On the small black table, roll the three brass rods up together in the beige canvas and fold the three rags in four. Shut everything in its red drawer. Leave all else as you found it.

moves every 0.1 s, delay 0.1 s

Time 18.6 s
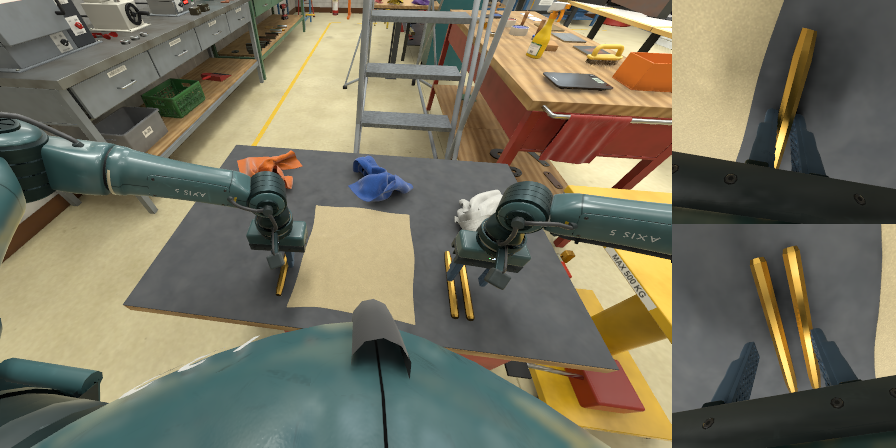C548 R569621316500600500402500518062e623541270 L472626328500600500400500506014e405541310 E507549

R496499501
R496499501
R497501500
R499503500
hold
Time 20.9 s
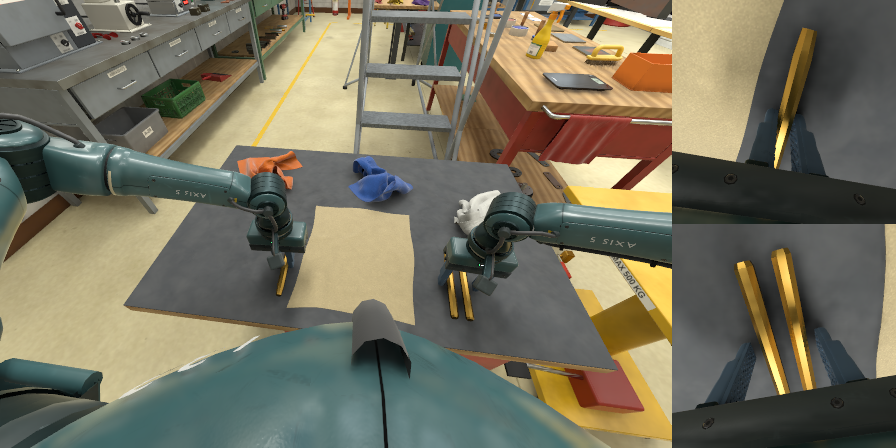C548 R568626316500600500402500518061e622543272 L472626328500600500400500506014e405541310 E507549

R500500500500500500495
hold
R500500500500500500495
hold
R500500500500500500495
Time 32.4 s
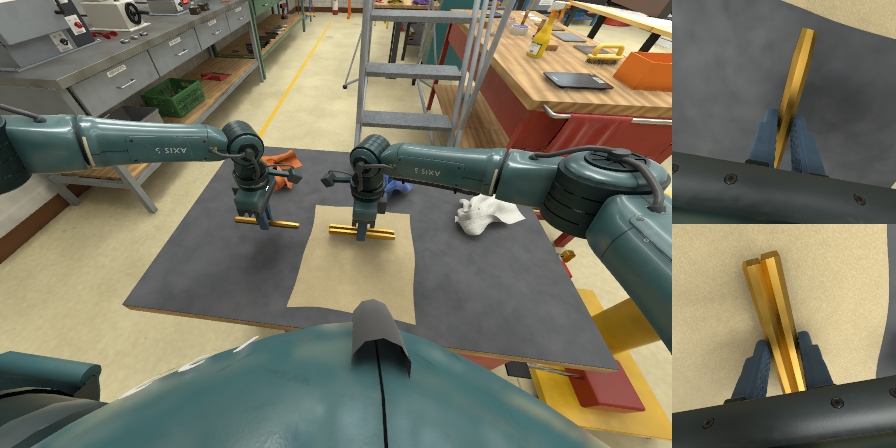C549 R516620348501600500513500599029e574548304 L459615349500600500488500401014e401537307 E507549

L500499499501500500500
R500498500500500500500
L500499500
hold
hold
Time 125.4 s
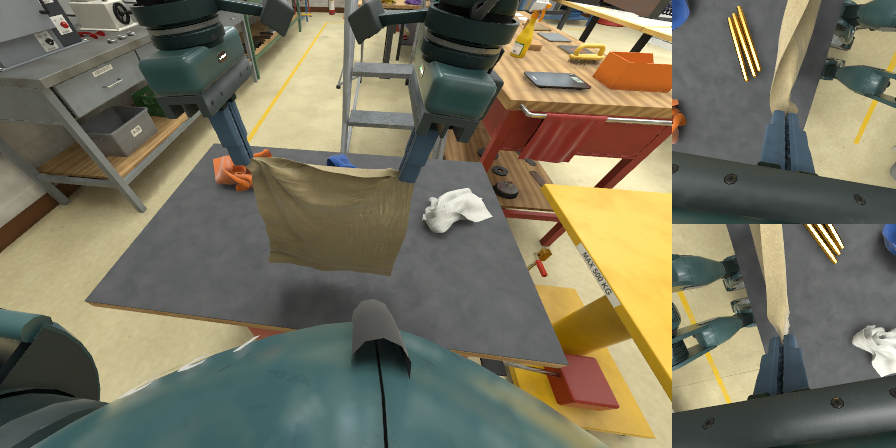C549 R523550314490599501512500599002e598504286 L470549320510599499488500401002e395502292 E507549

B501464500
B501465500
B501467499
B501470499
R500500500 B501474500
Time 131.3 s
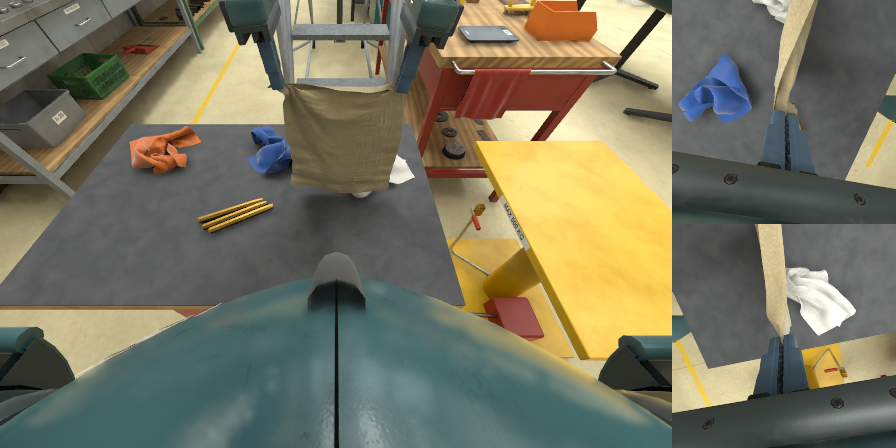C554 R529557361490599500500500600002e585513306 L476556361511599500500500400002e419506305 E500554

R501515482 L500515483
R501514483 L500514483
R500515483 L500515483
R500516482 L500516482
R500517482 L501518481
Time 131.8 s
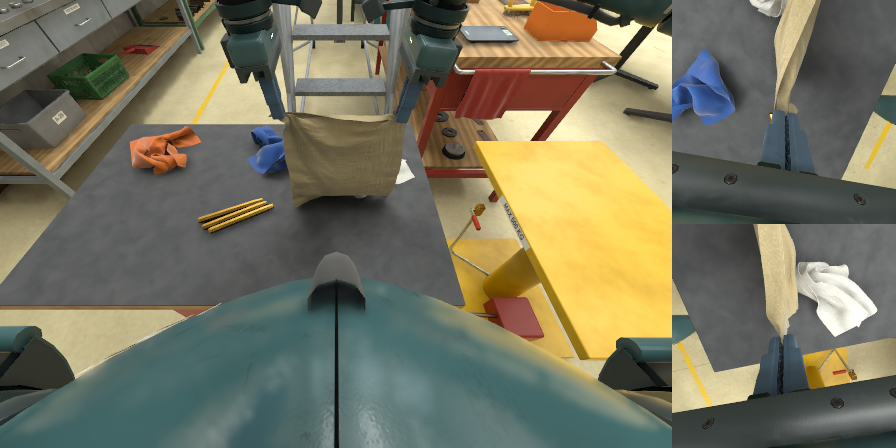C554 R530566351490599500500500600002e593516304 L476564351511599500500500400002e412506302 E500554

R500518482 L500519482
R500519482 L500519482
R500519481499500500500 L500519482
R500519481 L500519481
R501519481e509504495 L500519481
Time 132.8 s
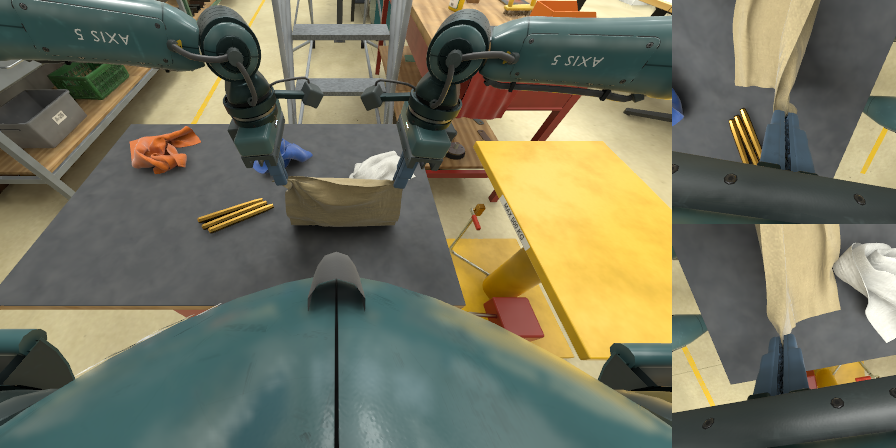C554 R529585332489599500500500600002e602522300 L476584332511599500500500400002e404511300 E500554

R500519482 L500518482
R500518483 L500518483
R500511489 L500511490
L500504496
hold
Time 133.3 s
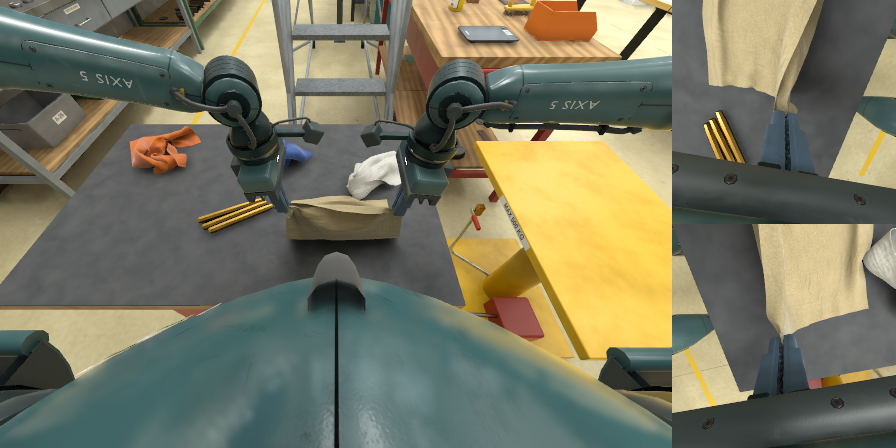C554 R530593324489599500500500600002e605526298 L476592324511599500500500400002e403513300 E500554

hold
hold
hold
R500508492 L500508492
R500516485 L500516485
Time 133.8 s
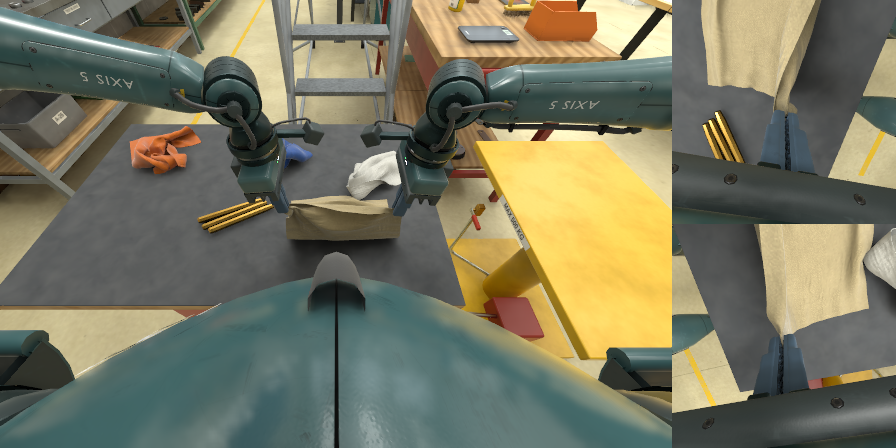C554 R530594323489599500500500600002e605527298 L476593323511599500500500400002e403513300 E500554

R500519481 L500520482
R500519481 L500519481
R501519481 L500519481
R501519482e502505499 L500519482e503503503
R500519481 L500520481e504504504
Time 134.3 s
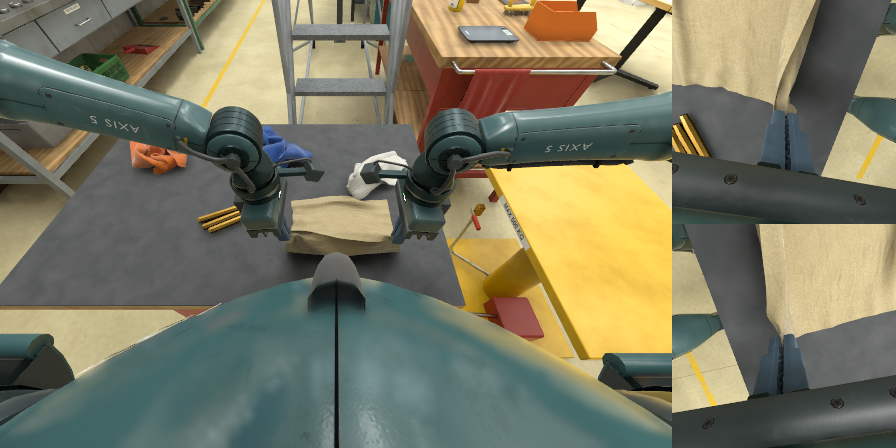C554 R530605313489599500500500600002e607531297 L476604313511599500500500400002e403516301 E500554

R500519481 L500519481
R500519482 L500519482
R500518482 L500519482
R500515485 L501516485
R500513488 L500513488
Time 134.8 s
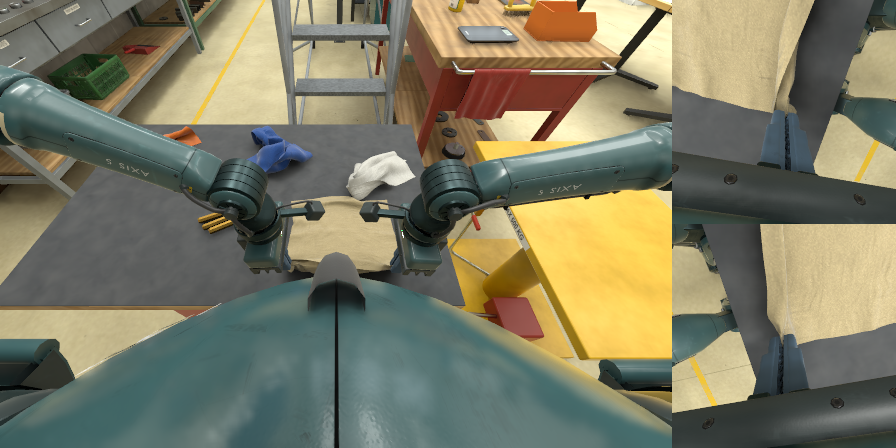C554 R530615303489599500500500600002e607536297 L476614303511599500500500400002e405522304 E500554

R500511490 L500512490
R500511490 L500512490
R500511490 L500512490
R500511490 L500512490
R500506494 Le501509501
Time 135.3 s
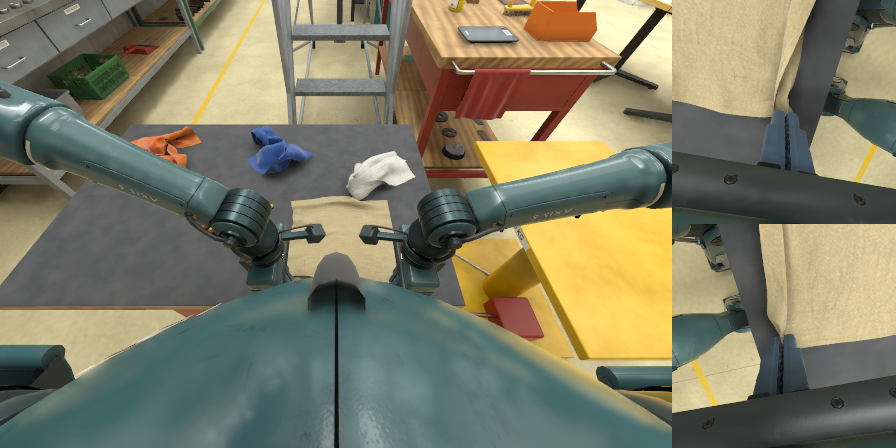C554 R530620298489599499499500600002e606540298 L476620298511599500501500400002e406526305 E500554

R500502498 L500502498
hold
hold
hold
R500501500500501499526 L500501500500500501526
R500502499 L500502500
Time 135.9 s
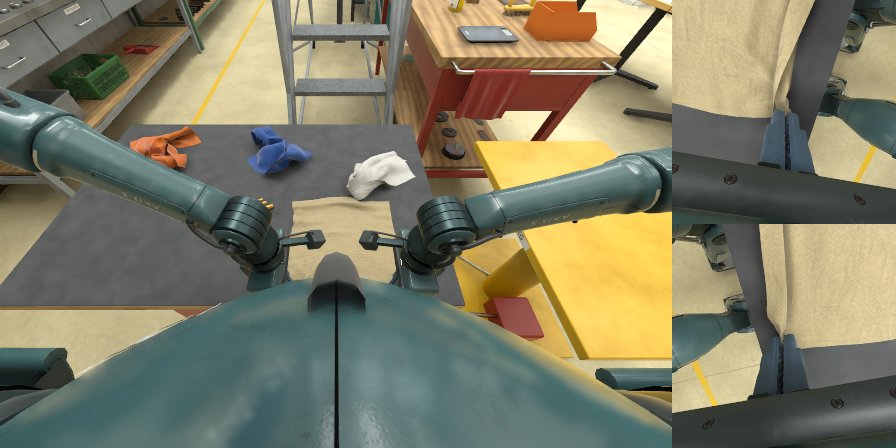C554 R530621297490599500500500600006e606541298 L476621297511599500501500400006e406528305 E500554

R500502499500500500500 L500502499
R500502499 L500502499
R500502499 L500502499
L500501499
R501494499 L499493499
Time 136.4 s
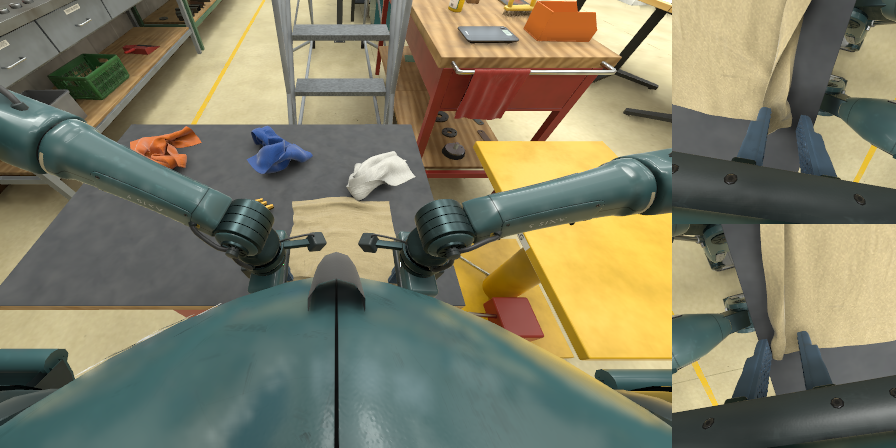C554 R530622297490599500500500600028e606542298 L476622297510599500501500400028e407529306 E500554

R502485499 L498485499
R502481500 L498481499
R502482500500500500506 L497483502500500500540
R506489500500500502500 L490489513500497501540
R511495500500500504500 L482495524499492501540
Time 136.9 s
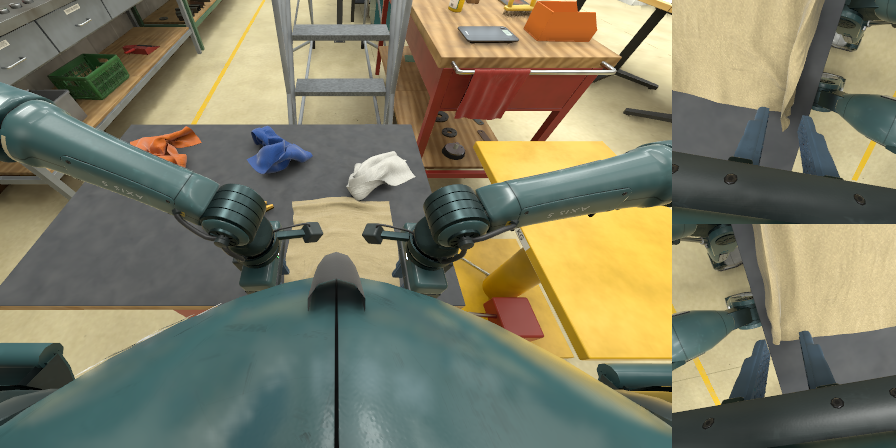C554 R531614296488599500500500600034e610538295 L474614299510600501502500400040e402523302 E500554

R512498500500500504500 L479497528499490502535
R512498500500500504500e518495482 L478497529500491502500
R512499500500500505500 L478498530500491502500e484505489
R513499500501500505500 L478498530499491502500e485509490
R513498500501500504500 L478498529499491502500
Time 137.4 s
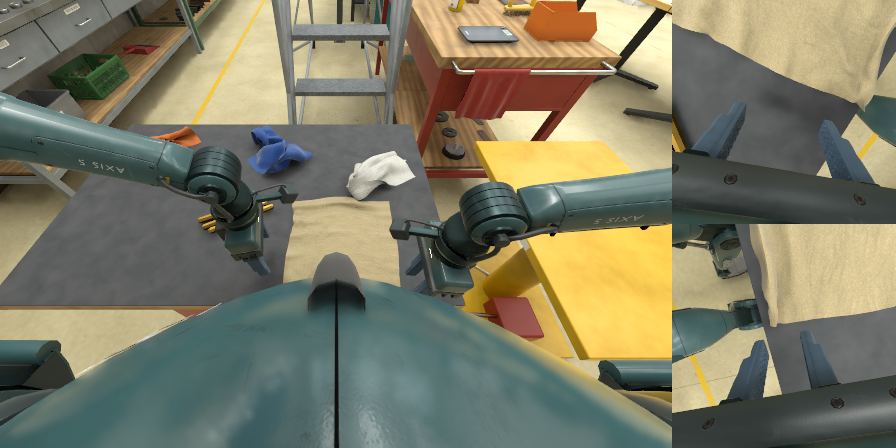C554 R537613296481598500500500600034e618536287 L463613313507600500518499402075e395523297 E500554

R513498500500500504500 L478497529500491502500
R512499500499500505500 L478497529500491502500
R512499501500500505500 L477497530500490502500
R513498500500500504500 L478498529500491502500
R512498500500500504500 L479498529500491503500
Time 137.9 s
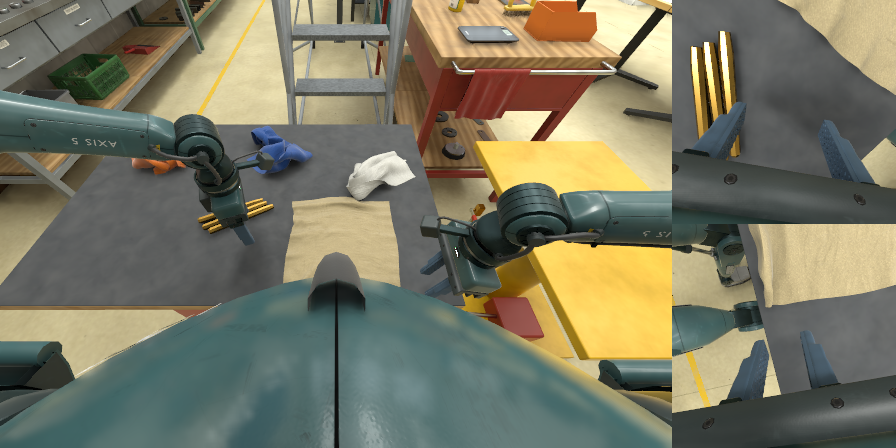C554 R545612296472596500500500600034e627537271 L450612331503600500536499407075e391525294 E500554

R513499500500500505500 L478498529500491503500
R512499501500500505500 L479498528500491502500
R507499500 L485503521500493501500
L491509513500496500500
R500500500 L494512509500497500500
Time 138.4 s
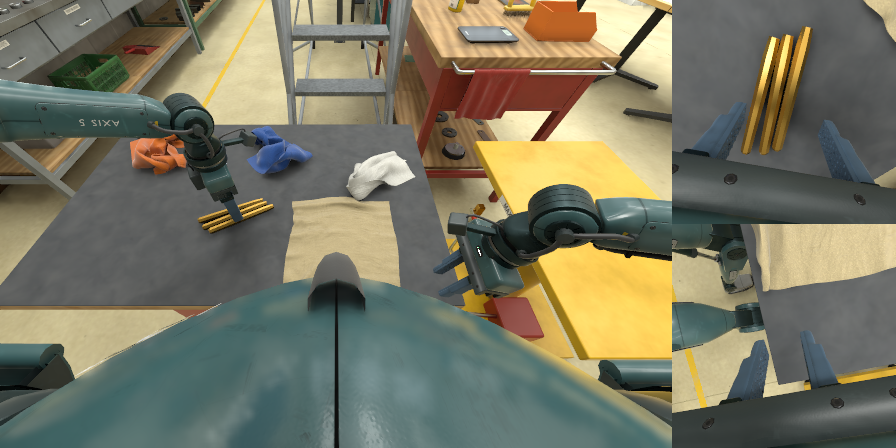C554 R549612296466594500500500600034e631537262 L441613343501600500549500413075e392527295 E500554

L495511509500497500500e505501504
L497506505e504499503
L499501502e501500501
hold
hold
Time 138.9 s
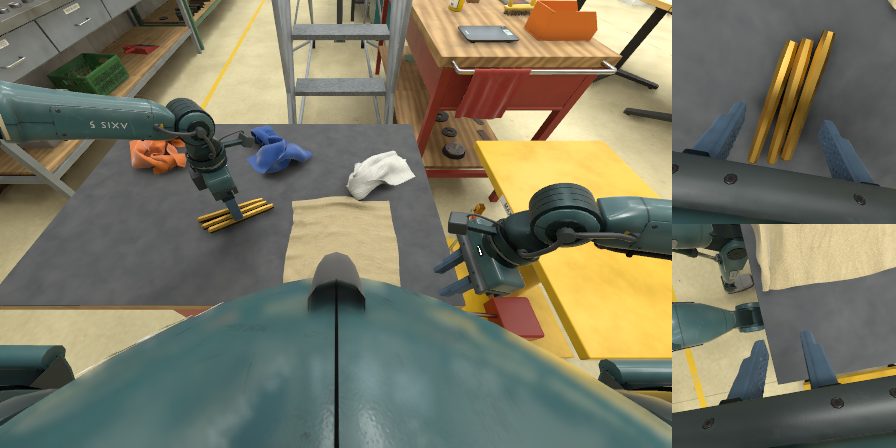C554 R549612296466594500500500600034e631537262 L440616345501600500551499414075e393527296 E500554

hold
L500500500
L500503500
L501507499500502500500
L501511499500503501500
L501512499500503500500
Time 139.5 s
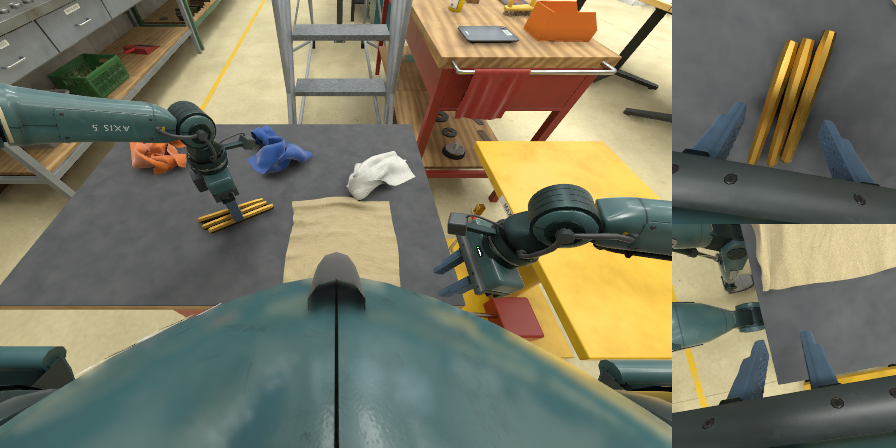C554 R549612296466594500500500600034e631537262 L440618345500600500549500413075e394529297 E500554

L501510499
L500508499
L500507500
L500506500
L501505500
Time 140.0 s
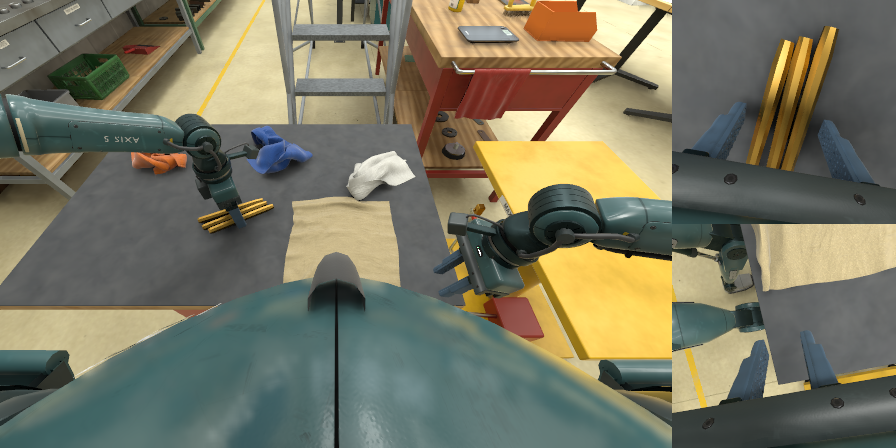C554 R549612296466594500500500600034e631537262 L440623345501600500548499412075e394531298 E500554

hold
hold
L500500500500500500491
hold
hold
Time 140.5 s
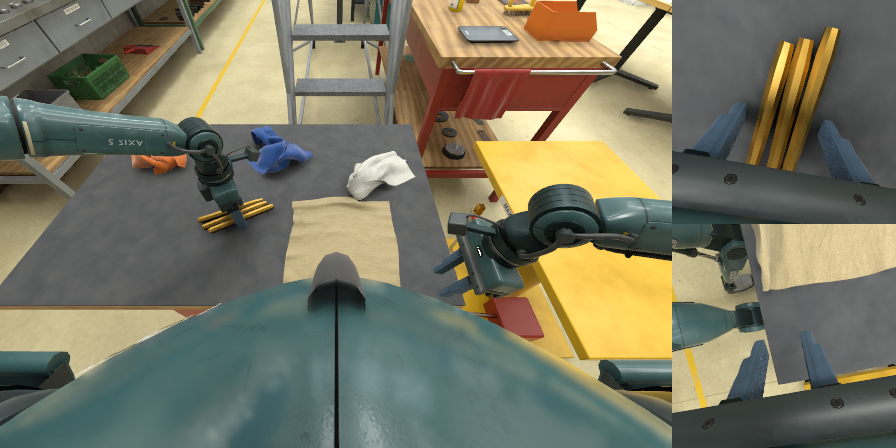C554 R549612296466594500500500600034e631537262 L440624345501600500548499412067e395532298 E500554

hold
L500500500500500500492
hold
L500500500500500500492
hold
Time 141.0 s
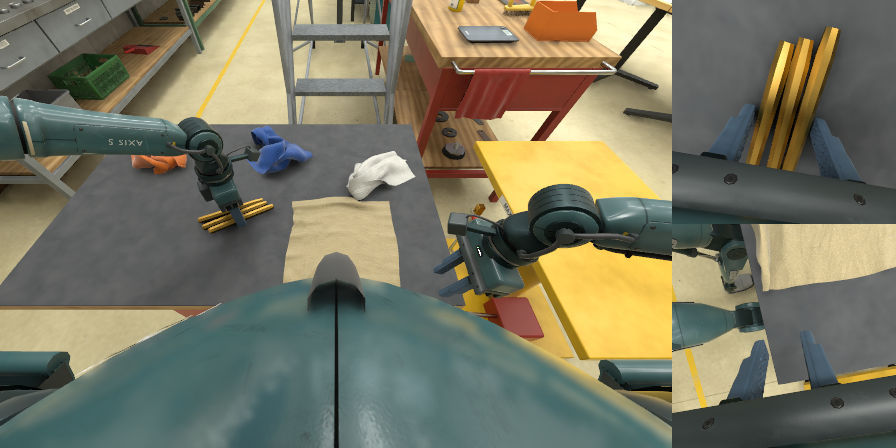C554 R549612296466594500500500600034e631537262 L440624345501600500548499412058e395532298 E500554

L500500500500500500460
L500500500500500500460
L500500500500500500460
L500500500500500500460
L500500500500500500460
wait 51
L500501500
L500502500
L500503500
L500504500
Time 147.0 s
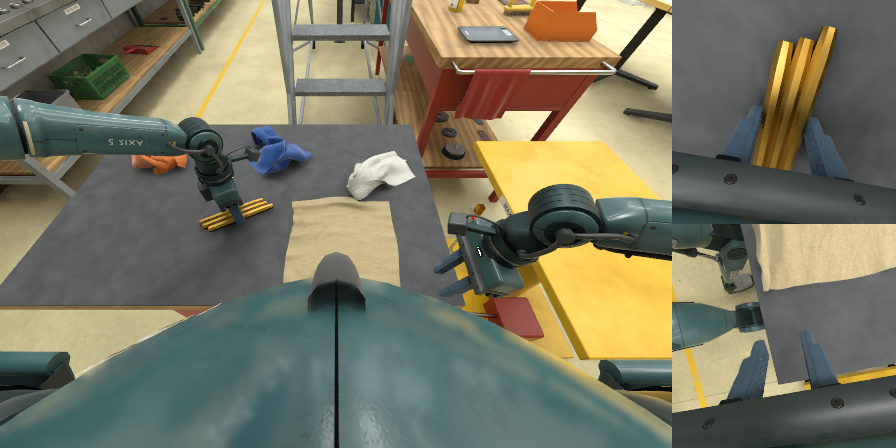C554 R549612296466594500500500600034e631537263 L440624345501600500548499412044e395532298 E500554

hold
L500505500
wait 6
L500502500
L500500500
L500498500
L500495500
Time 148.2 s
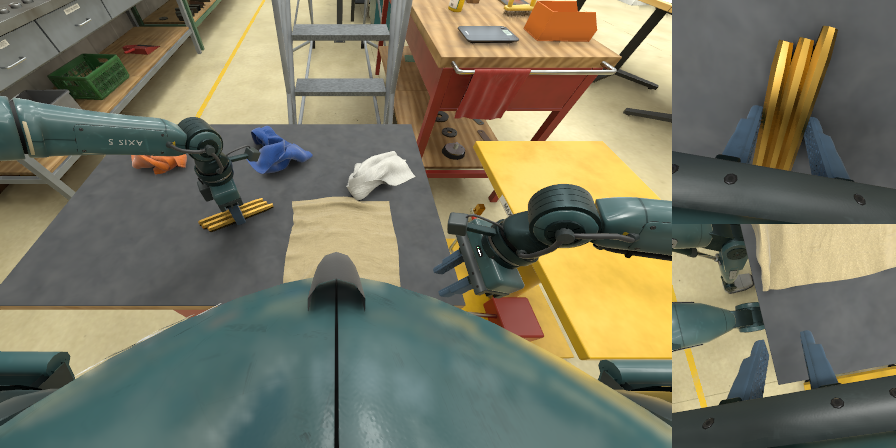C554 R549612296466594500500500600034e631537262 L440624345501600500548499412044e395532298 E500554

L500493500
L500491501
L500491501
L500492500
hold
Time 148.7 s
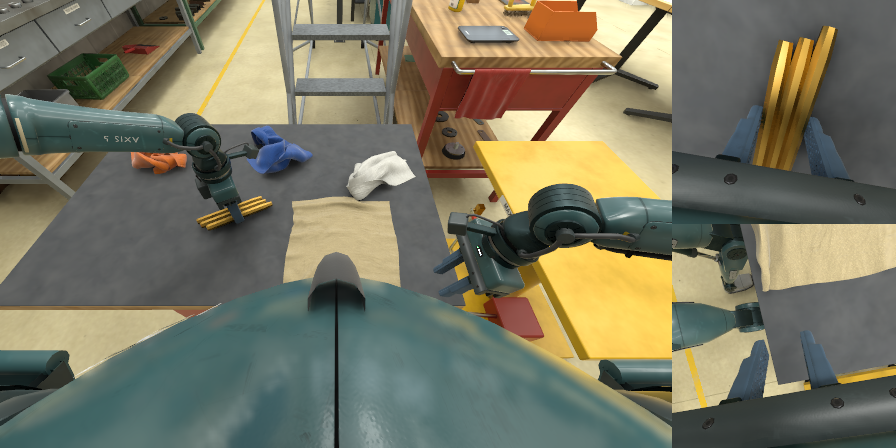C554 R549612296466594500500500600034e631537262 L440621345501600500548499412044e394531297 E500554

L501497500
hold
hold
hold
hold
L509497497500502501500
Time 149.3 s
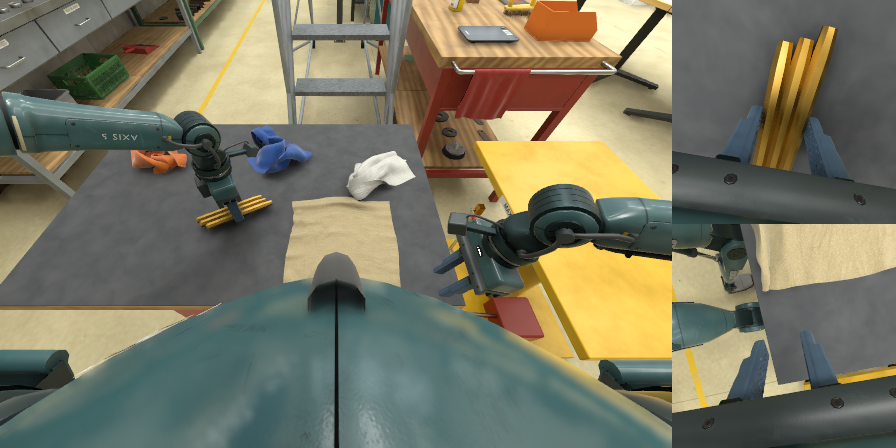C554 R550612296466594500500500600034e631537262 L440621345501600500548499412044e394530297 E500554

L519497494501505501500
L524496492501506500500
L523496492500505500500
L523497493500505500500
L523498493500506500500
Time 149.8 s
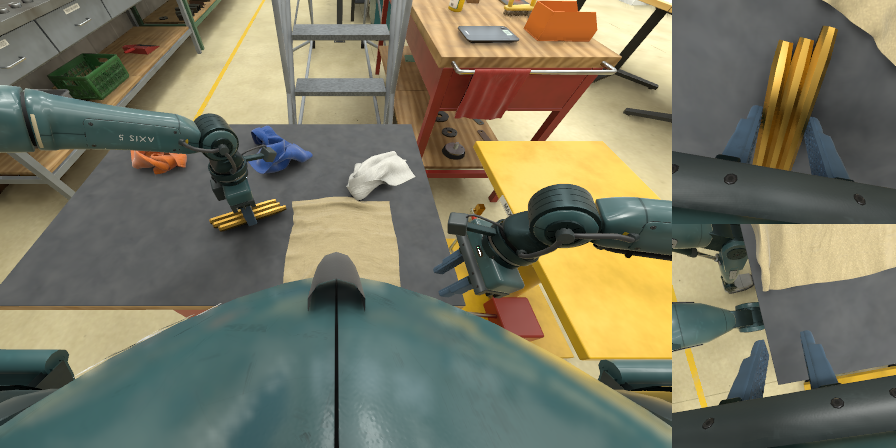C554 R550612296466594500500500600034e631537262 L450620342500600500540500408044e398530300 E500554

L523497492500506500500e513495508
L522497492500505500500
L523497492500505500500
L523497493500506500500
L523497493500506500500
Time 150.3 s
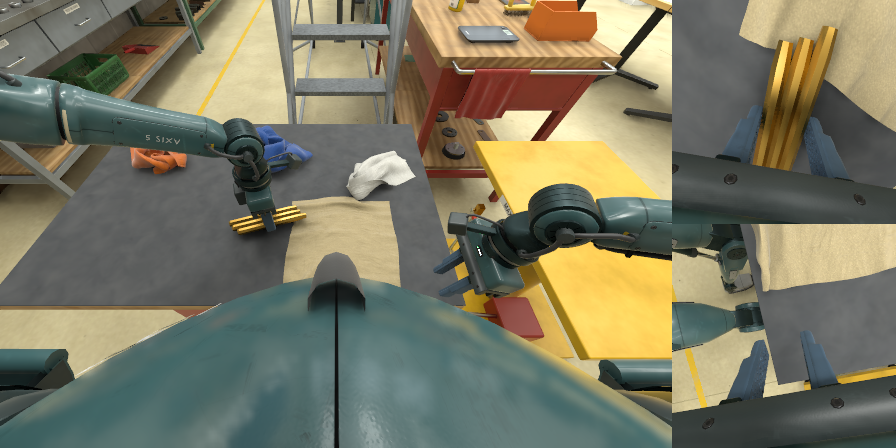C554 R549612296466594500500500600034e631537262 L464620337500600500529500404044e406529305 E500554

L523497492500505500500
L524497492500505500500
L525498492500506500500
L525499492500506500500
L525499493500505500500
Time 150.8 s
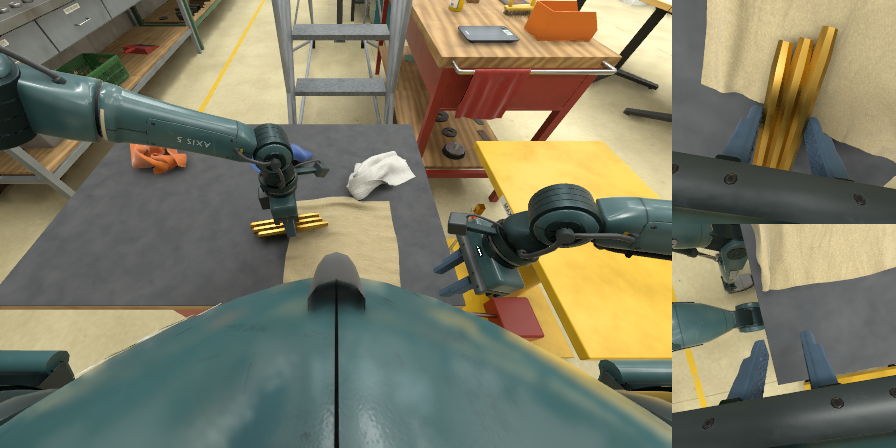C554 R549612296466594500500500600034e631537262 L476620333500600500520500402044e413529308 E500554

L525498493500505500500
L525498492500505500500
L525498492500505500500e521498506
L525499492500505500500
L524499493500505500500
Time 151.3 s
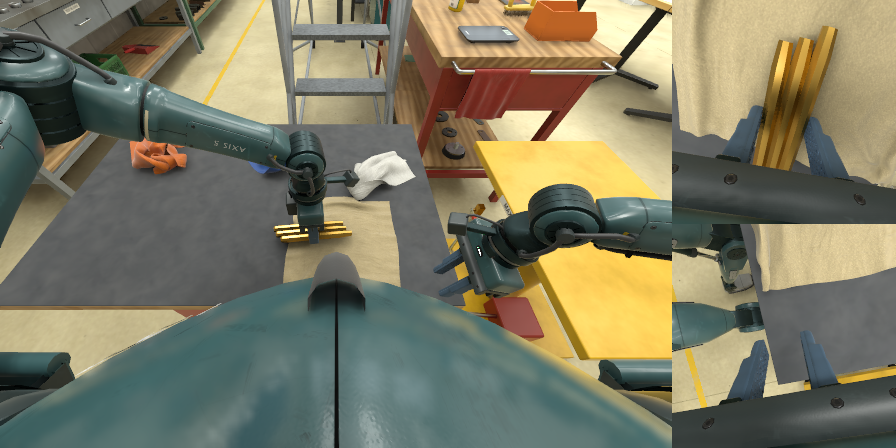C554 R549612296466594500500500600034e631537262 L489620329500600500510500401044e423530312 E500554

L525499492500506500500
L525498492500506500500
L523498493500505500500
L515498495
hold
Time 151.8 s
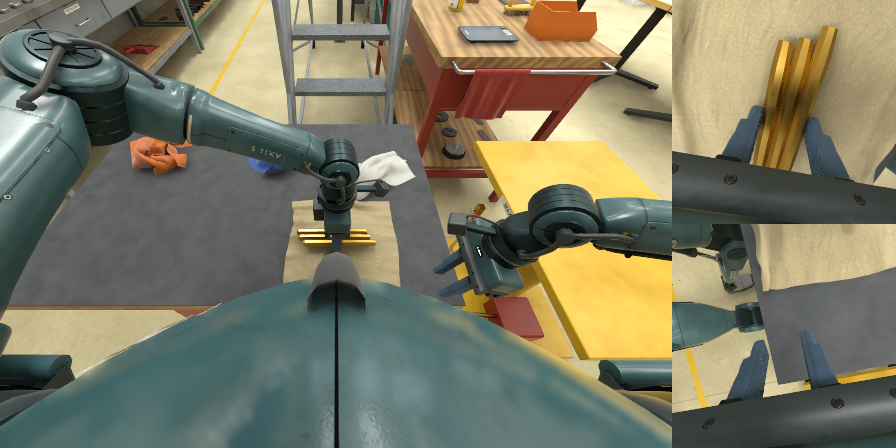C554 R549612296466594500500500600034e631537262 L502621325500600500500500400044e435532314 E500554

hold
hold
hold
hold
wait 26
L503499494
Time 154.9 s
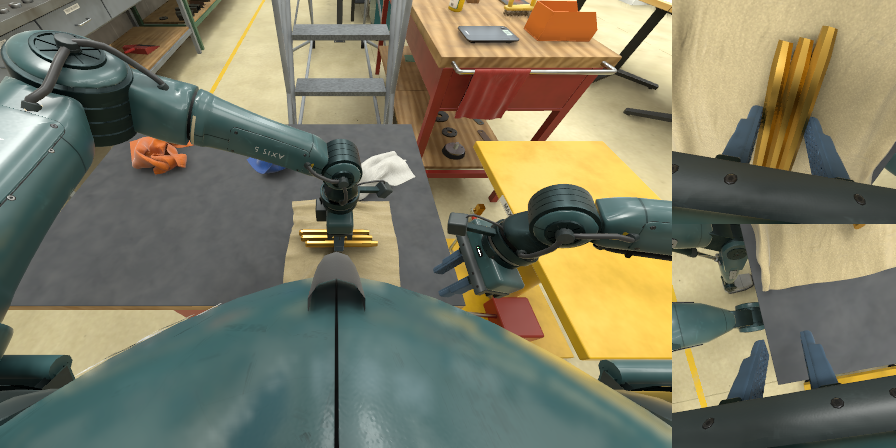C554 R549612296466594500500500600034e631537262 L502621325500600500501500400044e436532314 E500554

L505500489
L506501486
L505501487
L503501491
L501502497
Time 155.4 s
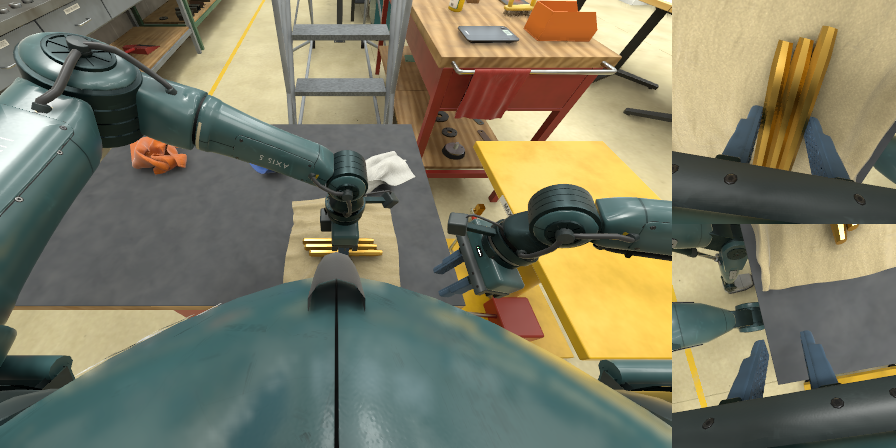C554 R549612296466594500500500600034e631537262 L505622319500600500501500400044e438533315 E500554

L500502500
L500502500500501500510
hold
L500500499500500500500
hold
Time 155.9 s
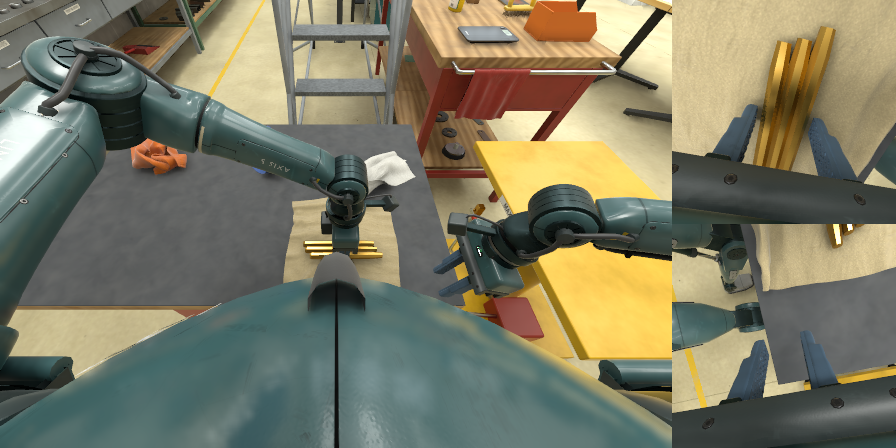C554 R549612296466594500500500600034e631537262 L505623319500600500500500400054e438534315 E500554

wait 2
L499493500
L499487500
L499484500
L497485499500500500478
L489490493500500499500
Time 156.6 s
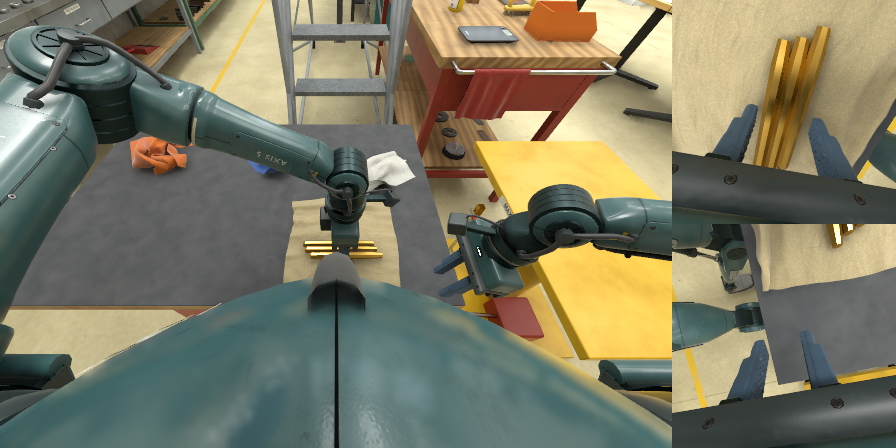C554 R549612296466594500500500600034e631537262 L504619319500600500500500400054e437531315 E500554

L481496485500500498500e479491497
L477500481500500497500e474491495
R499500500500500500497 L476500482500500497500
R494502501500500498500 L476500481499500497500
R488504501500500496500e489496526 L476499482
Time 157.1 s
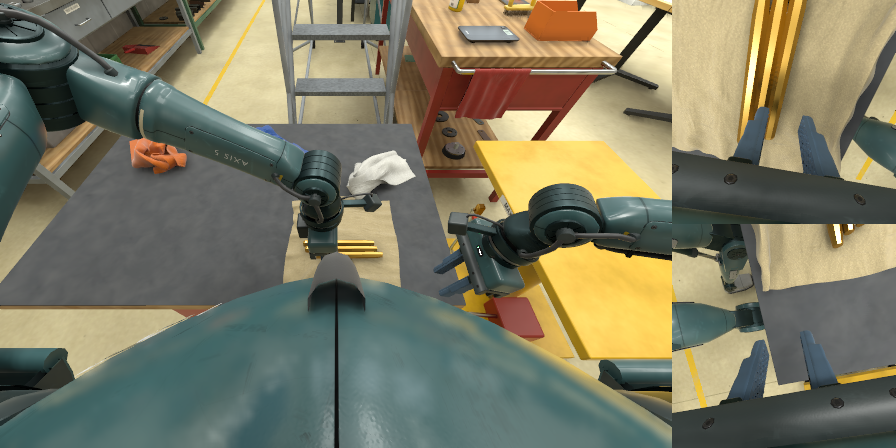C554 R549611297466594500500500600031e630537264 L493615311505600500500500400032e422526312 E500554

R484506501500500495500e487496531 L476501481500500498500
R484505502500500495500e485499531 L476500481500500497500
R485505500500500495500e484502528 L476500481500500497500
R485505501500500495500 L478500483500500498500
R485505501500500495500 L487502489
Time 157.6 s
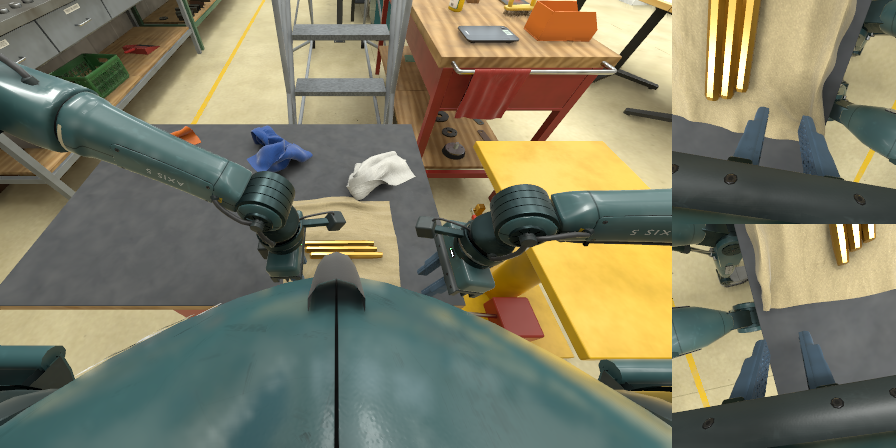C554 R541615297475597500500500600031e622537280 L481616301510600501500501400032e408525306 E500554

R484505502500500495500 L495504496
R485505502500500495500 L500505499499500500500
R485505501500500495500 L500505499
R485505501500500495500 L500504499
R486505501500500495500 L500504499
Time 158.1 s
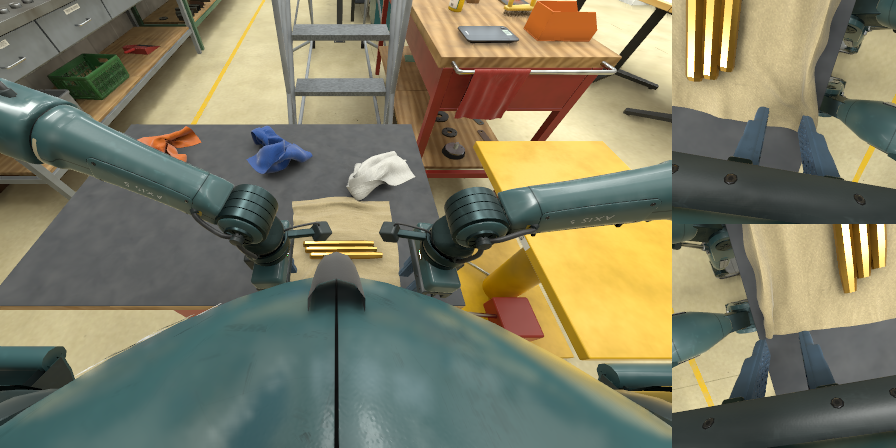C554 R533617298484599500500500600031e613538292 L478618298511599500500500400032e407527305 E500554

R491503501
hold
hold
hold
R500504498 L500504497
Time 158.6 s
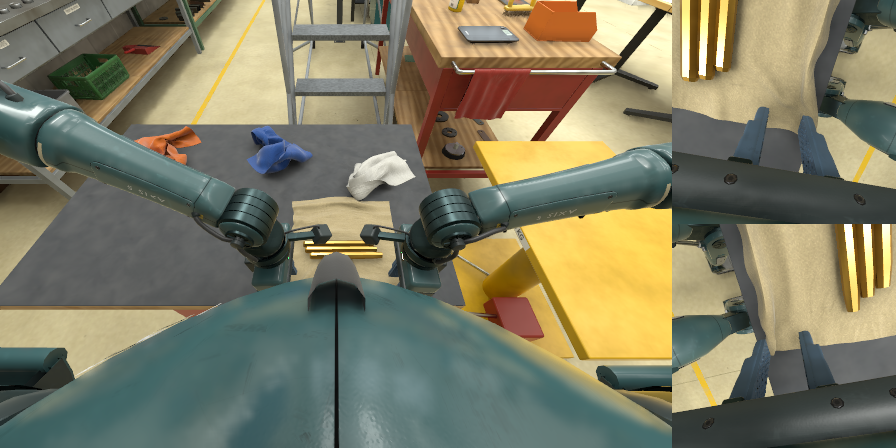C554 R529619298488599500500500600031e607539297 L478619298511599500500500400032e407527306 E500554

R501507497 L500507493
R502508496 L500509491
R502508497 L500509492
R501508498 L500507495
R500506500 L500505498
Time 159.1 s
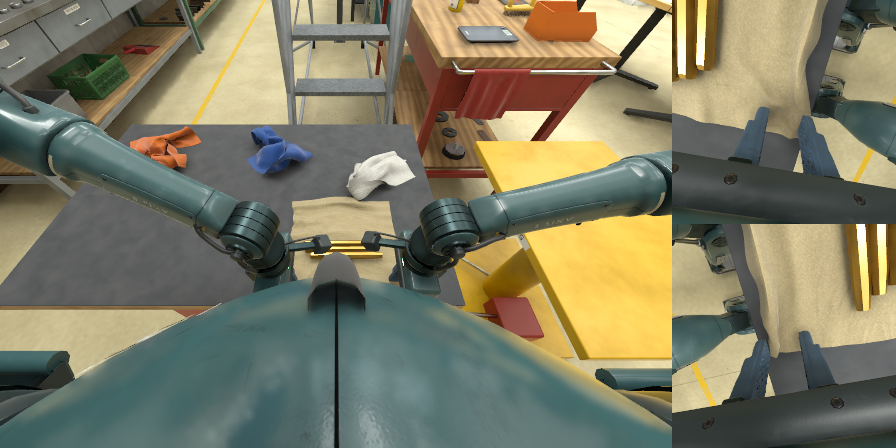C554 R530622297488599500500500600031e607542297 L478622295511599500500500400032e408531306 E500554

R499505500 L500505499
R500505500 L500504500500500500497
R500503500500500500497
R500502500500500500496
R500502500499500500508
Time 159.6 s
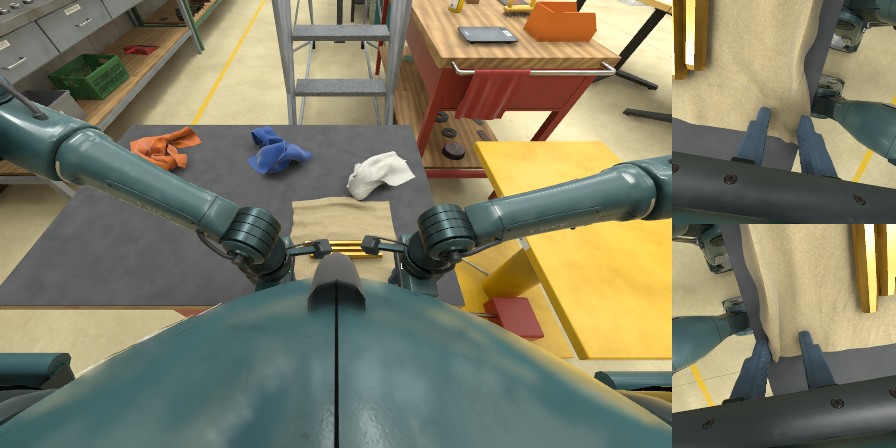C554 R530624297488599501500499600031e607543297 L478624295511599500500500400029e408532307 E500554

R500502499499500500503
hold
hold
R500502501499500500492 L500503502501500500494
R500502503 L500503504
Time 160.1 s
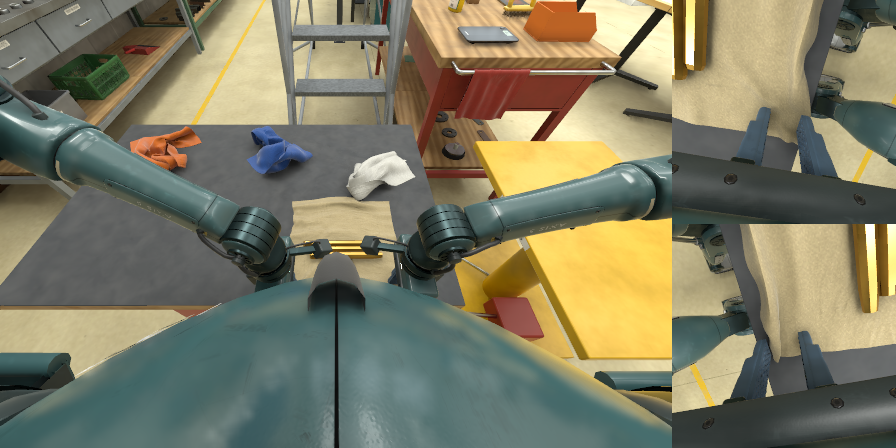C554 R530624297488599500500499600030e607543297 L478624295510599500500499400029e408532307 E500554

R500502504 L499503505500500500492
R500502503500500500492 L499503505
R500502504 L499503504501500500495
R500502503499500500494 L500502505
R500502503 L499502505500500500495
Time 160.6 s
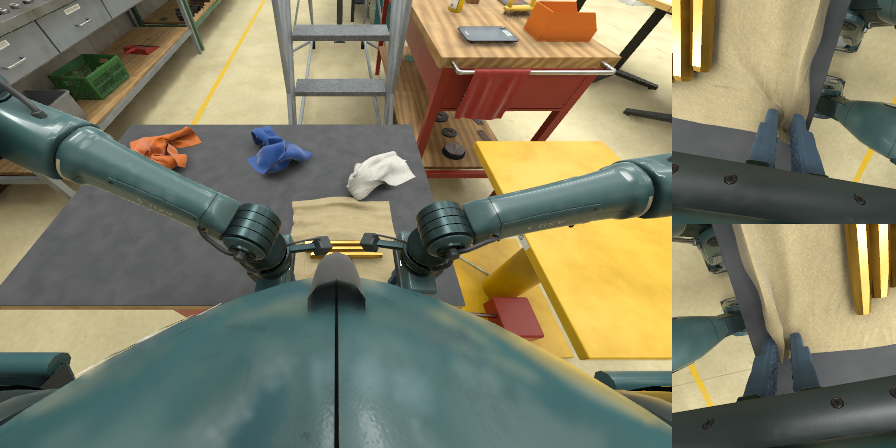C554 R530624298488599501500499600014e607543297 L478624296511599500500500400013e408532307 E500554

R501502502499500500497 L499502505
R501502503 L500502504500500500497
R500502503500500500497 L500502504
R500502503
hold
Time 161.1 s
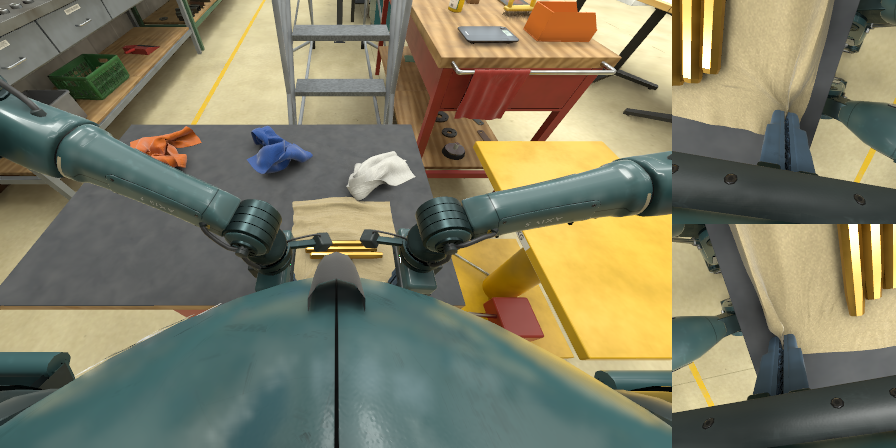C554 R530624300488599500500500600002e606543298 L478624298511599500500500400002e408531307 E500554

L499502501500499500497
hold
hold
R501494501498500500500 L500495502499500500500
R501487503497500500500e502488500 L500488503497500500500
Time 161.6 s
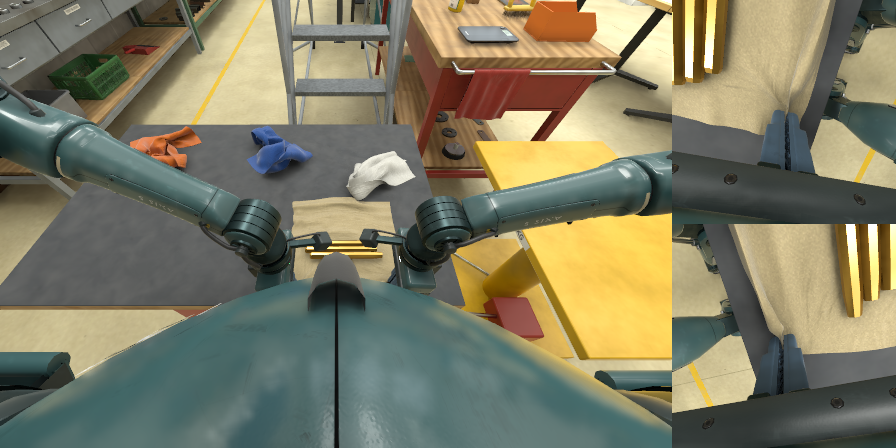C554 R530624300488599500499500600002e607542297 L478623298511599499500499400002e408531306 E500554

R500484505496500500500 L500484505496500500500
R499485506496500500500 L500484507496500500500
R500486509496500500500 L500486509496500500500
R501487511496500500500 L500487510496500500500
R500488513496500500500 L500488513496500500500
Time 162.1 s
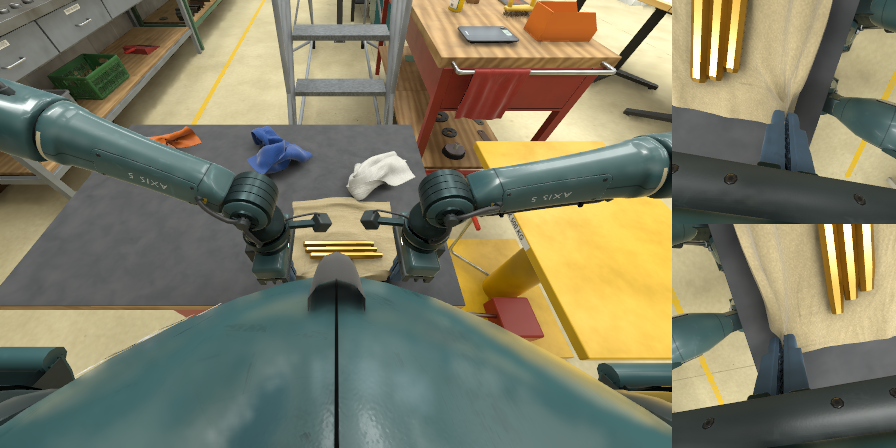C554 R530616304488599493500507600002e607537297 L478616301511599492500492400002e406526305 E500554

R499489514496500500500 L499490515496500500500
R500491516496500500500 L500492516496500500500e502495500
R500493517496500500500 L500493517497500500500
R500495517496500500500 L500495518497500500500
R500497518497500500500 L499497518496500500500
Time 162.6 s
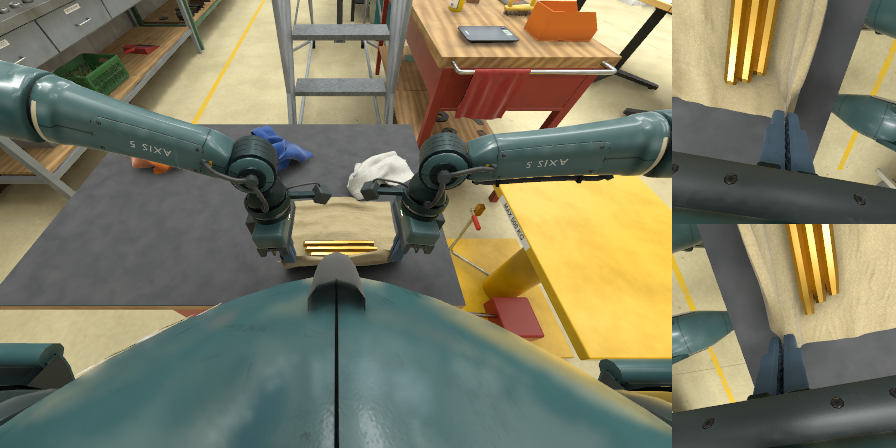C554 R530611311488598486500514599002e605535299 L478611309511598486500486401002e406524304 E500554

R500499518497500500500 L500499518496500500500
R500501518496500500500 L500501518496500500500
R500503518496500500500 L500503518496500500500
R500505517497500500500 L499505517496500500500
R500506516497500500500e491502506 L499507516497500500500
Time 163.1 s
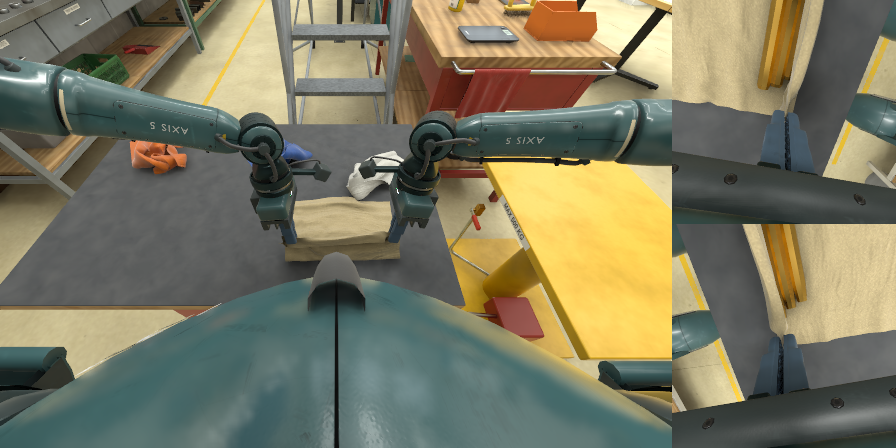C554 R530611322488597478500522598002e601537302 L478611320511597478500478402002e409528306 E500554

R500508515496500500500e489502507 L500508515497500500500
R500509514496500500500e490505506 L500509513496500500500
R500511511497500500500 L499510512496500500500
R500512509497500500500 L500512510497500500500
R500512508496500500500 L500512508497500500500
